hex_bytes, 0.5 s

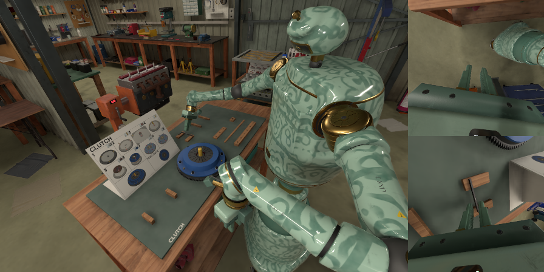R -165 694 1034, -28 86 -42, -49 -50 -71, 13. L 51 541 293, 0 100 0, 78 0 62, 21. Base. Camera 750, -4 59 80, 100 7 0

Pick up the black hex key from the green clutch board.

7F97EF927800800800E0A800800800800800800CED800800800
